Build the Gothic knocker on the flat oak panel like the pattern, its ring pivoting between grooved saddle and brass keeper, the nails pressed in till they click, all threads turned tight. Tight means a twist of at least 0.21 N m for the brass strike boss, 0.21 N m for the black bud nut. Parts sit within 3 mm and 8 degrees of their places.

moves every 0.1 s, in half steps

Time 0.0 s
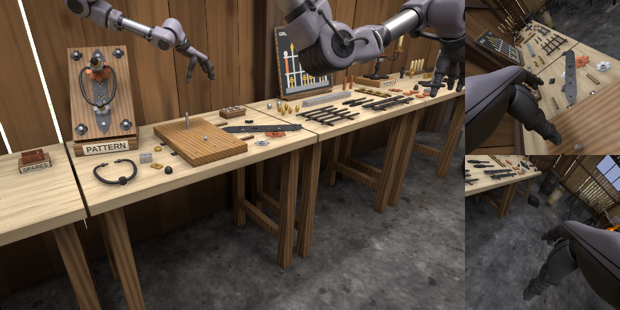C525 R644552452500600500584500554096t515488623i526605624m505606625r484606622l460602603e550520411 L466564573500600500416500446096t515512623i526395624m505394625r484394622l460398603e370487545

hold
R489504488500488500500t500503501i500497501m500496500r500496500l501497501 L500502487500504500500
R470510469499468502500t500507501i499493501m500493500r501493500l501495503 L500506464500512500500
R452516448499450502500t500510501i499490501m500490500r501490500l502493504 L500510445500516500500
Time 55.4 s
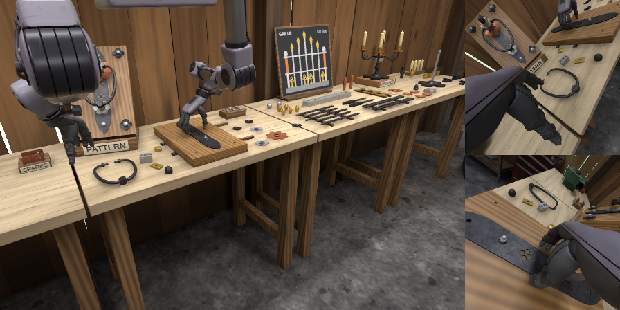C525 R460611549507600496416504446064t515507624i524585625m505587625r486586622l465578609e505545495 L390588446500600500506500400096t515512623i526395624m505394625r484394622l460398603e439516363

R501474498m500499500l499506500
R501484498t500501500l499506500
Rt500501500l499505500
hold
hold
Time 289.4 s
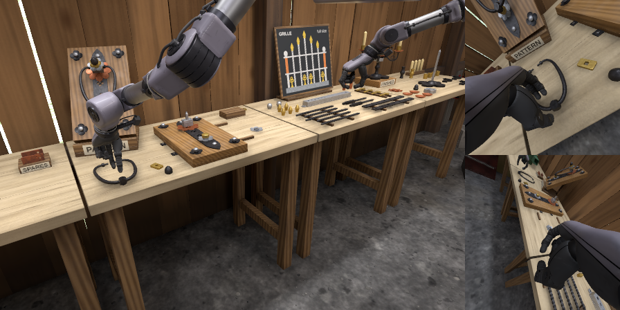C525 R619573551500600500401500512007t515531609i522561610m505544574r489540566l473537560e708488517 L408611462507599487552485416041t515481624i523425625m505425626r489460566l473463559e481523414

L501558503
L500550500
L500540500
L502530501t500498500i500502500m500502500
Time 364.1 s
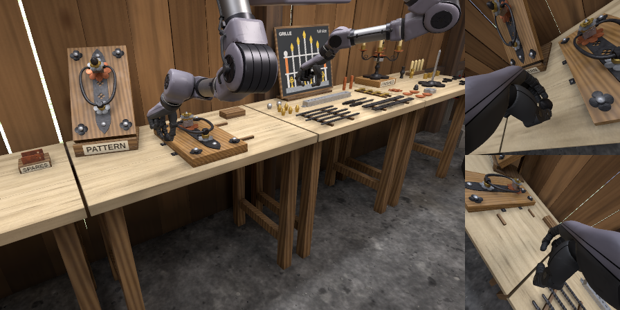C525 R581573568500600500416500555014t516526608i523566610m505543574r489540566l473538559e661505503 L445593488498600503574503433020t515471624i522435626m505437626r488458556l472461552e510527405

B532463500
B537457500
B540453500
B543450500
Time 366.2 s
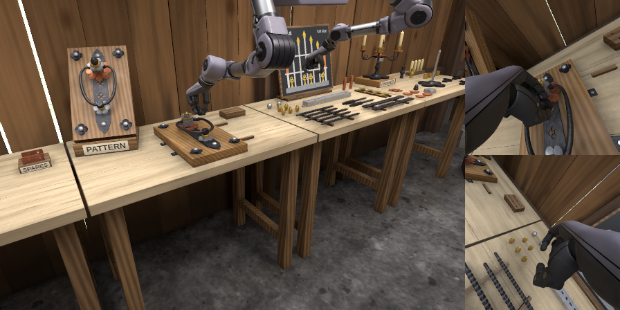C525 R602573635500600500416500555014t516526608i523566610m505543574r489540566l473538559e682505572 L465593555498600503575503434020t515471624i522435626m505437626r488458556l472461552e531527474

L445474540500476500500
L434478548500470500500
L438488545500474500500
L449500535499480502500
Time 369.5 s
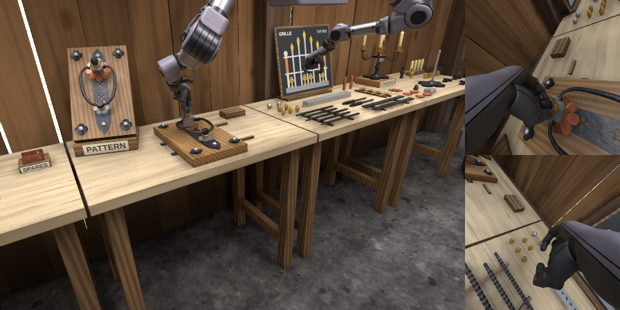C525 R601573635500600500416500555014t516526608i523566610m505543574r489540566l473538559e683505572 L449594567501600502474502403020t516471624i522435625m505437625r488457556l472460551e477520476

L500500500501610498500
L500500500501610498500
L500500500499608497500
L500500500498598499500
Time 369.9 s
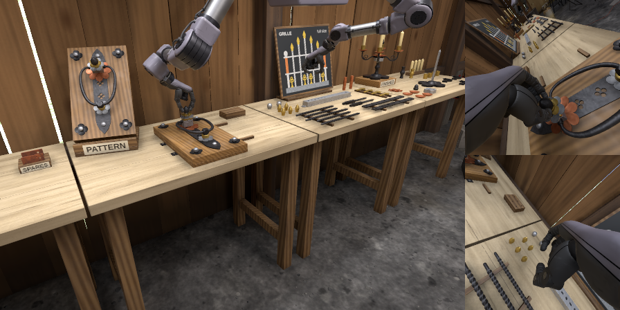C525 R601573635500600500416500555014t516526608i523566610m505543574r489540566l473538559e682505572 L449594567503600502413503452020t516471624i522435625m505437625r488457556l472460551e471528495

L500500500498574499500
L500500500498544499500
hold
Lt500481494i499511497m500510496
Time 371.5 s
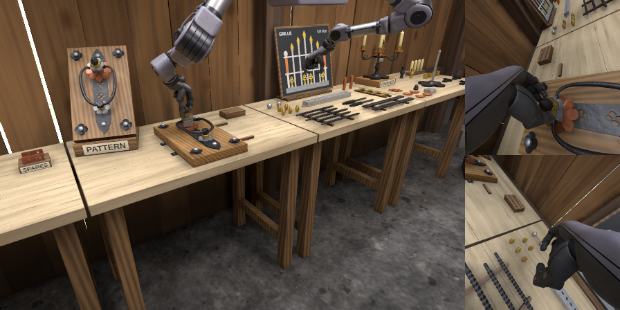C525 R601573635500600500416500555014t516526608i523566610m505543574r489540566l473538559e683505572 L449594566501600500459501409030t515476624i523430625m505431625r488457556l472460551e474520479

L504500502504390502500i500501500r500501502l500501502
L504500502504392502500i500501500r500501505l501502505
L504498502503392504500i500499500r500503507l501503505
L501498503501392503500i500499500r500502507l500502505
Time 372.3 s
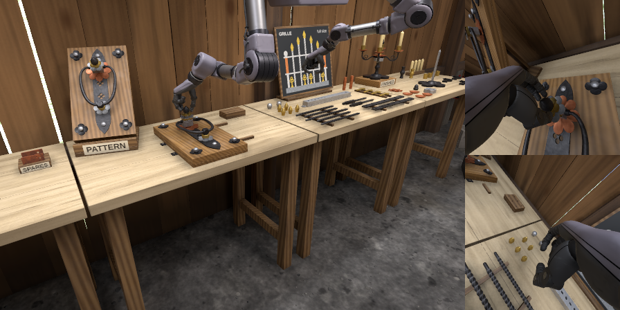C525 R601573635500600500416500555014t516526608i523566610m505543574r489540566l473538559e682505572 L449594567498600501597502476031t515476624i523430625m505430625r489460565l473463559e523540493

L498500504499382502500
L501500503499384502500
L499502502497382501500
L499504502497392501500t500498500i500503500m500502500
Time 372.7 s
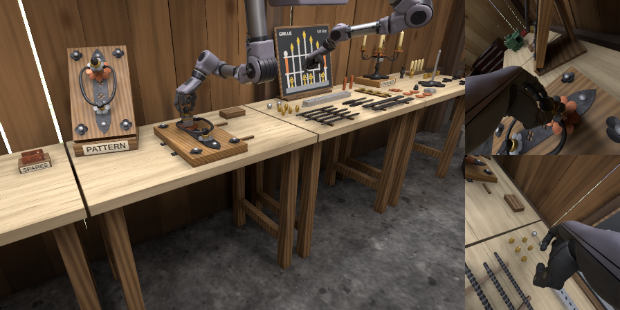C525 R601573635500600500416500555014t516526608i523566610m505543574r489540566l473538559e682505572 L449594567498600499582502557031t515476624i523430625m505430625r489460566l473463559e526545517

L498502504497410501500t500497500i500505500m500504500
L502502501497440501500t500497501
L500502500498472499500t500497501i500505500m500504501
L500502500498506499500t500497500i500505500m500504500
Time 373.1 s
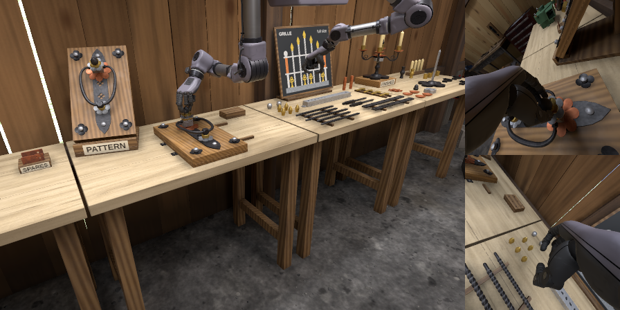C525 R601573635500600500416500555014t516526608i523566610m505543574r489540566l473538559e682505572 L449595567498600498558503582024t515474625i522435625m505434625r489460566l473463559e519546528

L500500500498540499500t499500500i500499500m500504500
L503500499498570499500i500499500m500505500
L503502499501596498500t500494499i500504499m500502499
L501500498501610498500t501485496i499510498m500504498r500500497l500499498
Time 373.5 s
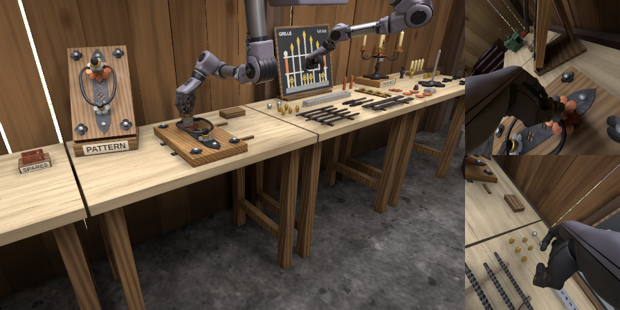C525 R601573635500600500416500555014t516526608i523566610m505543574r489540566l473538559e682505572 L449595567498600498593502537022t515473625i522435626m505437625r489460566l473463559e526545518

L500500500502614501500t502478493i499513496m500509495l500500497
L500500500502612501500t502478493i499513496r500500497
L500498500503612499500m500510496r500500497l500500498
L500498500503614499500i499513496r500500497l500500498
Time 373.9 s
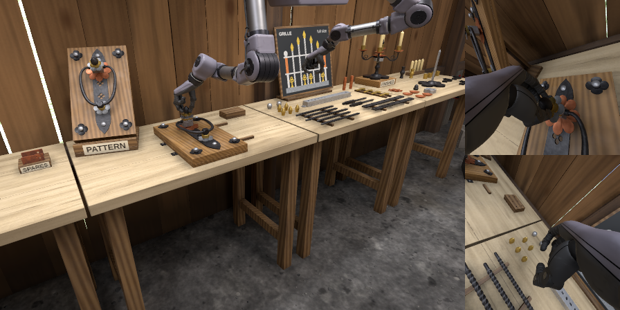C525 R601573635500600500416500555014t516526608i523566610m505543574r489540566l473538559e683505572 L449595567497600500590502457020t515471624i522435626m505437625r489460562l473462556e524540495

L501498498503614499500l500500498
L501498498501614498500r500500497l500500498
L500500500501610498500
L500500500502608496500r500499497l500499498
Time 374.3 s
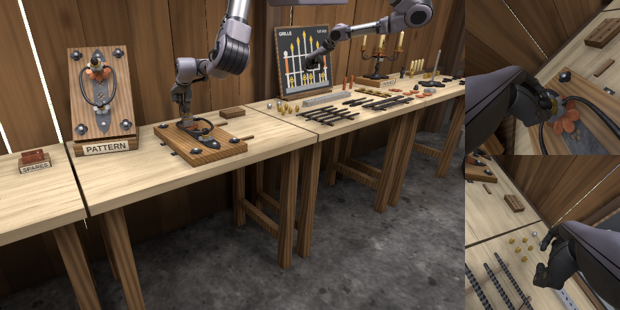C525 R601573635500600500416500555014t516526608i523566610m505543574r489540566l473538559e683505572 L449595567498600502529502404020t514471624i522435626m505437625r489460559l473462554e500529476

L501500498500606496500
L501500498499606497500
L501500498499610497500r500499499l500499499
L501500498500612496500
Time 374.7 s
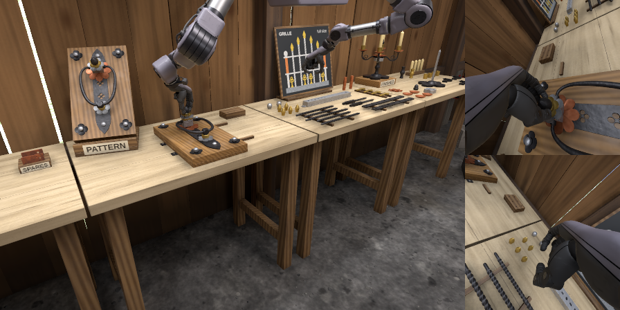C525 R601573635500600500416500555014t516526608i523566610m505543574r489540566l473538559e682505572 L449595567500600502452502412020t514471624i522435626m505437625r488458557l473461552e476521478

L501498498498616495500
L501498498499608497500m500509496r500499499l500499499
L501498498499592497500
L501498498499566497500
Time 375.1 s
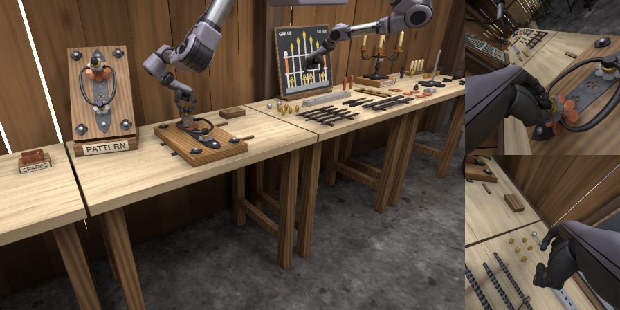C525 R601573635500600500416500555014t516526608i523566610m505543574r489540566l473538559e682505572 L449595567502600502408503461020t514472624i522436626m505437625r488457556l472460551e472530498

L501498498496532498500
hold
hold
L501496498500500500500t503481495i499511497m500508497
L501494498500496500500t501492498i500504499m500503499
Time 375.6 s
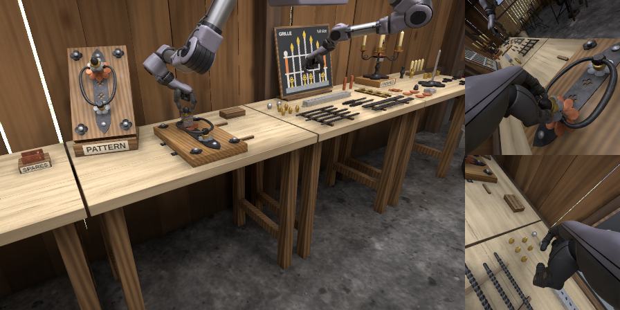C525 R601573635500600500416500555014t516526608i523566610m505543574r489540566l473538559e682505572 L449595567503600501403503475020t514472624i522436626m505437625r488457556l472460551e473532504

L501494498499472502500t500500499i500499500m500499500
L499492497499442502500t500500499
L499494497500412500500t501500500i500499500m500499500
L501498498500394500500t501500500i500499500m500500499
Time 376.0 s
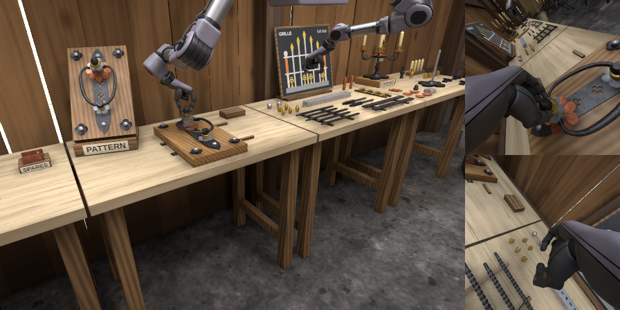C525 R601573635500600500416500555014t516526608i523566610m505543574r489540566l473538559e683505572 L449594567502600501420502441024t514474624i522434626m505435626r488457556l472460551e471526491

L501498498500388500500t500502500i500498499m500499499
L500500500502386501500t500504500i501494499m500496499r500501502l500501502
L499498502504386502500t500503500m500496499r500501505l500501504
L504498502504390502500t501501500m500496500r500501506l501502505
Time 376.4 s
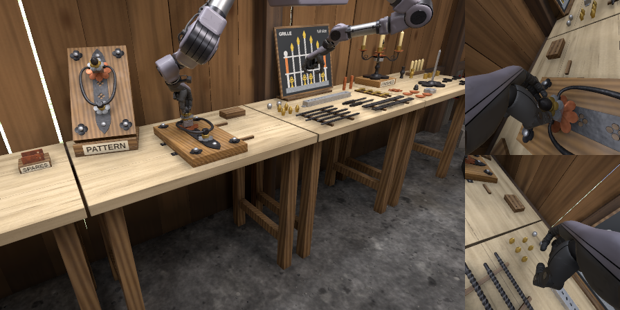C525 R601573635500600500416500555014t516526608i523566610m505543574r489540566l473538559e683505572 L449594566501600501488501401031t514477624i523429625m505431625r488458558l473461553e480520475

L503496504504388502500i500500501m500499500r500501505l500502505
L503498504503388504500m500500501r500501505l500501504
L501498503501390503500r500501504l500500503
L501498503501384503500i500501500r500501503
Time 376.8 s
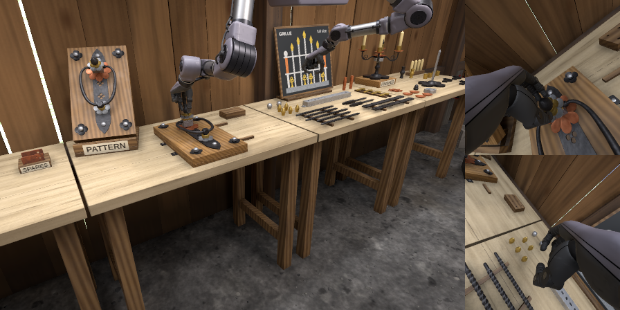C525 R601573635500600500416500555014t516526608i523566610m505543574r489540566l473538559e682505572 L449594566500600501563501422032t515476624i523429626m505430625r489459564l473462558e508533480

L501498503500384504500l500500501
L500498504500386504500
L498498504501382503500
L498498504499384502500
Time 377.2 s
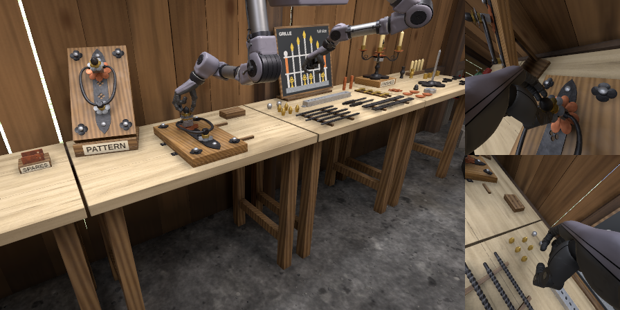C525 R601573635500600500416500555014t516526608i523566610m505543574r489540566l473538559e682505572 L449594567498600500600502496032t515476624i523430626m505430625r489460566l473462559e527542502

L498500504498386504500
L498502504498386504500i500502500m500501500
L497502501499400502500t500497501i499506500m500505500
L496500500499418502500t500496501m500505500
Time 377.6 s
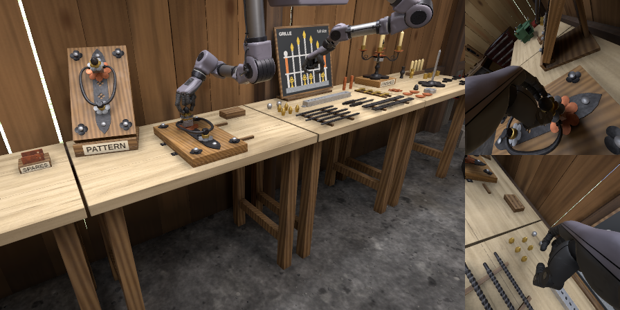C525 R601573635500600500416500555014t516526608i523566610m505543574r489540566l473538559e682505572 L449595567498600498573502568030t515476624i522432626m505431625r489460566l473462559e523546524

L498500499497450501500t500496500i499506500m500505500
Lt500494500i500502500m500505500
L500502500500520500500t500499500m500505500
L500502500500550500500i500501499m500503500
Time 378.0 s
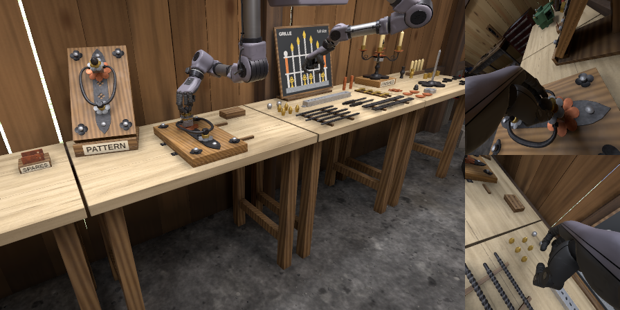C525 R601573635500600500416500555014t516526608i523566610m505543574r489540566l473538559e682505572 L449595567498600497562503578023t514473625i522434626m505436626r489460566l473462559e520546527

L501500498500578500500t501491497i499507498m500503498
L500500500503600499500t502482495i499511497m500505497r500500497l500500498
L500500500502612501500t502478493i499514496m500508496
L500500500502612501500t502478493i499514496m500509496r500500497l500500497
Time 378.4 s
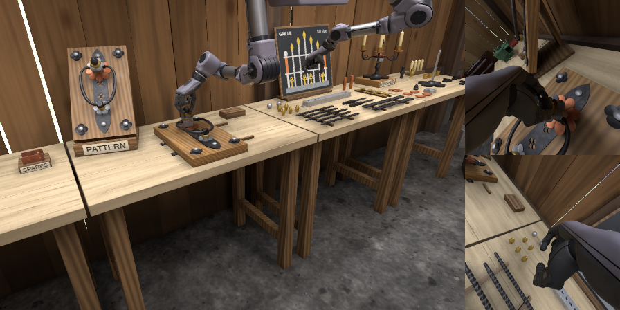C525 R601573635500600500416500555014t516526608i523566610m505543574r489540566l473538559e683505572 L449595567498600498598503521020t515471624i522435626m505438625r489460563l473462558e528544510

L500500500503612499500i499514496r500500497
L500498500503612499500l500500498
L500498500503612499500r500500497l500500498
L502500501501612498500
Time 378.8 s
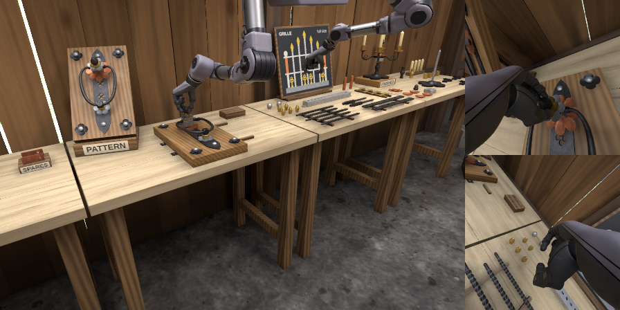C525 R601573635500600500416500555014t516526608i523566610m505543574r489540566l473538559e683505572 L449595567497600501582502442020t514471624i522435626m505438625r489460560l473462555e518537487

L502500501501612498500r500499497l500499498
L503500499501610498500
L501500498502606496500r500499498l500499498
L501500498500608496500
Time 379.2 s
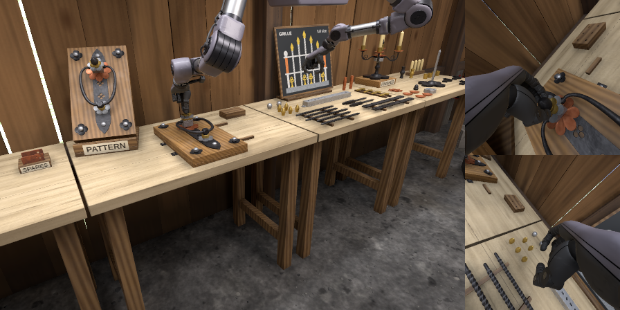C525 R601573635499600500416500555014t516526608i523566610m505543574r489540566l473538559e683505572 L449595567498600502514502401020t513471624i522435626m505437625r488459557l473461553e490525474

L501500498499608497500t504479493r500499499l500499498
L501500498499612497500
L501500498499612497500
L501498498497616496500r500499499l500499499
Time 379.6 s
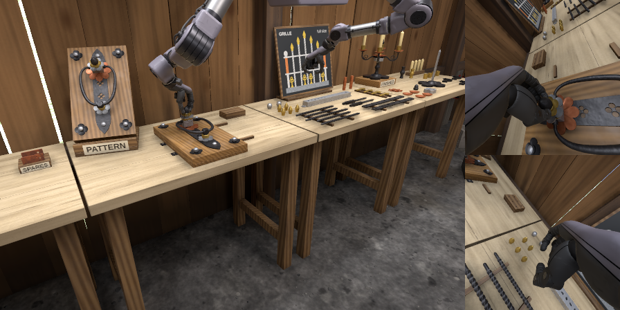C525 R601573635500600500416500555014t516526608i523566610m505543574r489540566l473538559e682505572 L448595567500600502447502415019t514471624i522435626m505437625r488458557l472461551e473523484

L502498496499604497500
L502498496499584497500
L502498496498554499500
L502498496496524498500
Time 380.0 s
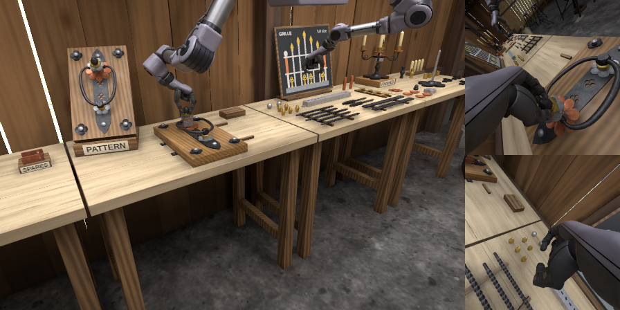C525 R601573635500600500416500555014t516526608i523566610m505543574r489540566l473538559e682505572 L449595567503600502404503472020t514472624i522436626m505438625r488457556l472460551e473532502

hold
hold
L502498496499500502500t504479493i499512496m500508497
Lt502490498i500506499m500504499
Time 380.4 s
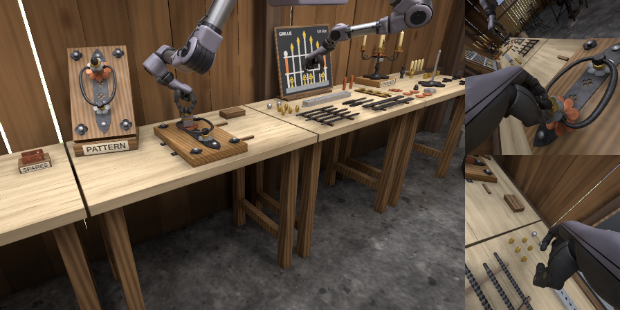C525 R601573635500600500416500555014t516526608i523566610m505543574r489540566l473538559e682505572 L449595567504600501403504474020t514472624i522436626m505438625r488457556l472460551e473532504

L500496496499494502500t499500500i500499500m500499500
L500494496498470499500t500501500
L500492496500442500500
L500494496499416502500t501500500i500499500m500499500
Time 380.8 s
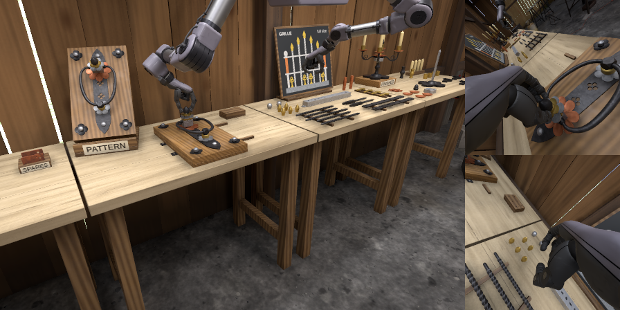C525 R601573635500600500416500555014t516526608i523566610m505543574r489540566l473538559e683505572 L449594567503600501410503456024t513474625i522435626m505436625r488457556l472460551e472529497

L501498498499394502500t501501500i500498500
L500500500499386502500t500504499i501494499m500495499r500500501l500500501
L500500500502382501500t501503499m500495499r500501505l500501504
L502498501504386502500t501502500i500497500m500495499
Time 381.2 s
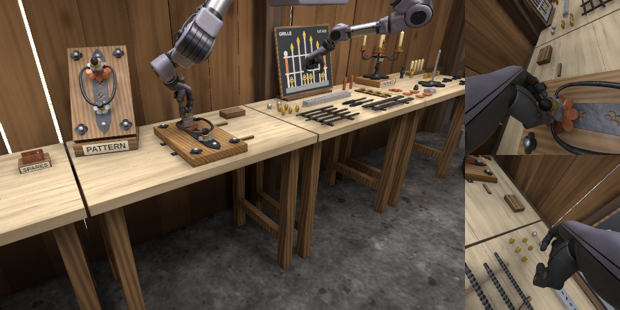C525 R601573635500600500416500555014t516526608i523566610m505543574r489540566l473538559e683505572 L449594566501600500468501405031t514477624i523430625m505431625r488458557l472460552e476520478

L504498502504388502500m500498500r500501505l500501504
L503496504503390504500i500501500r500501505l500501504
L503496504503392504500t500499500m500501501r500501505l500501504
L501496503503386504500r500501504l500501504
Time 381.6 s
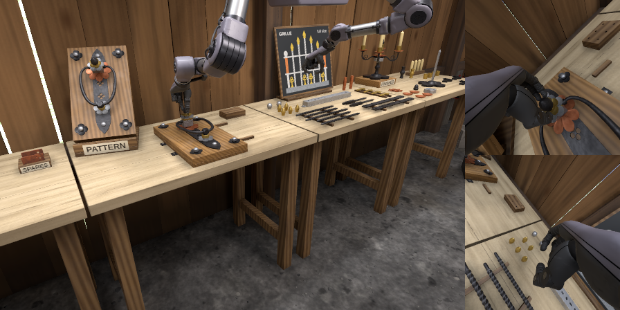C525 R601573635500600500416500555014t516526608i523566610m505543574r489540566l473538559e682505572 L449594566500600501546501411033t515477624i523430625m505429625r489459564l473462557e501530477

L501498503501386503500l500501502
L501498503500386504500
L501496503500386504500
L501496503500384504500
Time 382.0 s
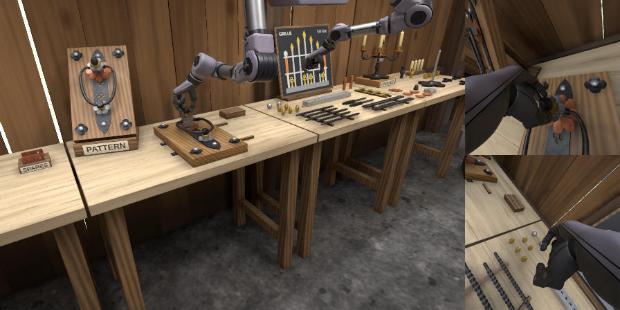C525 R601573635500600500416500555014t516526608i523566610m505543574r489540566l473538559e682505572 L449594566499600500597501474032t515477624i523430625m505430626r489460566l473462559e525541496

L498498504500384504500
L496500503498384504500
L496502503498386504500m500502500
L497500501498402504500t500496500i500504500m500505500
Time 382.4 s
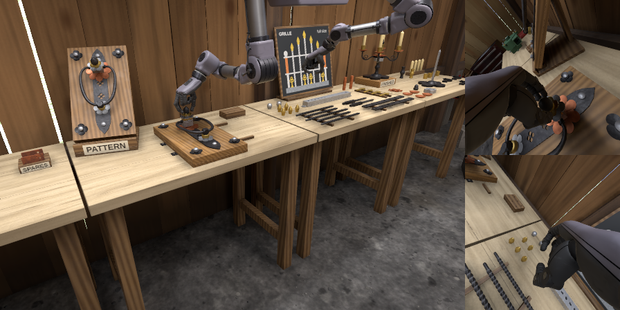C525 R601573635500600500416500555014t516526608i523566610m505543574r489540566l473538559e682505572 L449595567498600498584502554031t515477624i523430625m505430626r489460566l473462559e525546520

L497500501499418502500t500495500m500506500
L498500499499450502500i500504500m500506500
Lt500496500i500505500m500506500
L498500499500518500500t501501500m500501499
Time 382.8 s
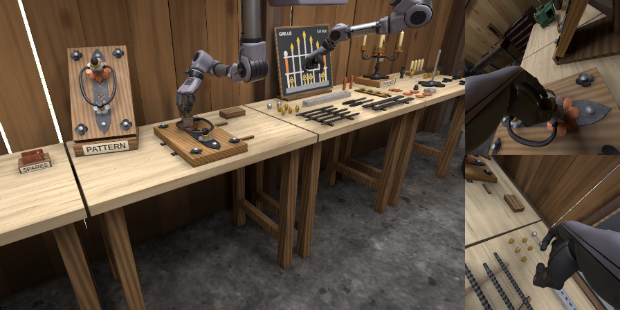C525 R601573635500600500416500555014t516526608i523566610m505543574r489540566l473538559e682505572 L449595567498600497557503582023t514473625i522434625m505436626r489460566l473462559e519546528

L498500499500550500500t501497499i500501499m500503498
L500500500500580500500t501488497i500504498m500506497r500500498l500500498
L503502499500600500500t501479494i499507498m500509497r500500497
L501500498502610501500t501478493i499510497m500510496l500500497
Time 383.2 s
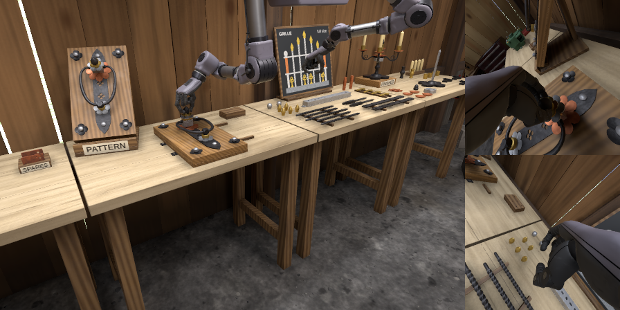C525 R601573635500600500416500555014t516526608i523566610m505543574r489540566l473538559e683505572 L449595567498600497591503541021t516472624i522435625m505437625r489460564l473462558e526545516

L501500498503612499500r500500497
L498500499503612499500m500511496r500500497l500500498
L500500500503616499500l500500498
L501500498503612499500m500510496r500500497l500500498
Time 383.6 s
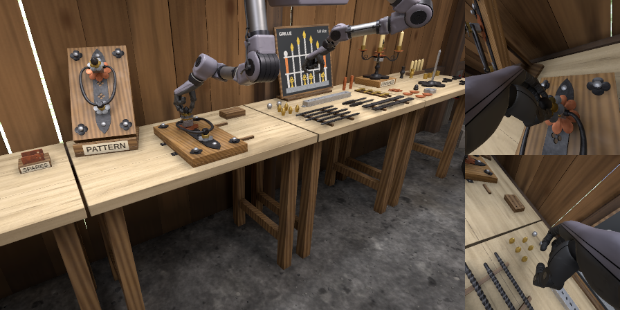C525 R601573635500600500416500555014t516526608i523566610m505543574r489540566l473538559e683505572 L449595567498600500592502460020t515471624i522435625m505437625r489460561l473462555e523540493

L501500498503614499500
L500500500503610499500t501480494i499510497r500499497l500499498
L501500498501608498500
L501500498502608496500
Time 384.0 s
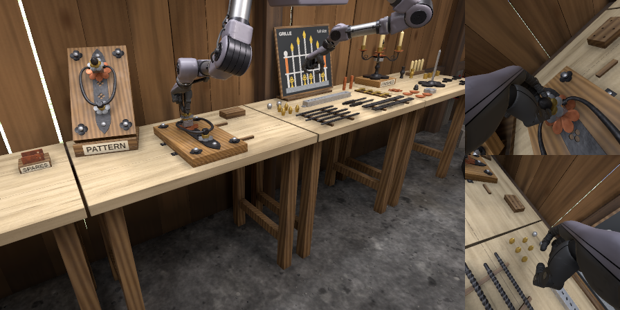C525 R601573635500600500416500555014t516526608i523566610m505543574r489540566l473538559e683505572 L449595567498600502533502406020t515471624i522435625m505437625r488459558l473462553e498528476

L501500498500606496500r500499498l500499498
L501500498499608497500
L501500498499610497500
L501500498500614496500
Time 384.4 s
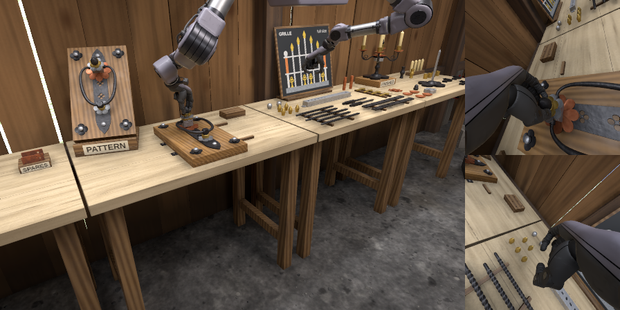C525 R601573635500600500416500555014t516526608i523566610m505543574r489540566l473538559e682505572 L449595567500600502455502411020t514471624i522435625m505437625r488458556l472461551e475521480

L501500498500614496500
L501500498499602497500
L501500498498582499500
L503498499498556499500
